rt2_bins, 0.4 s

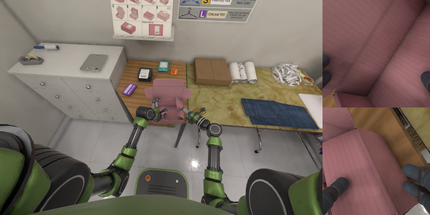R 535 -119 827, 63 39 -66, -28 -68 -68, 68, tips 0 -44 145, 12 41 147, -12 41 147. L 586 51 803, 85 -19 -49, -51 -51 -69, 114, tips 0 66 145, 12 -65 146, -12 -64 147. Base. Camera 99 6 1543, 55 5 -84, 9 -100 0

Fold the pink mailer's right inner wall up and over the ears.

0 134 138 118 86 121 131 105 128 126 128 128 129 128 128 128 128 128 128 128 128 128 128 1 128 128 128 128 128 128 128 128 128 128 128 128
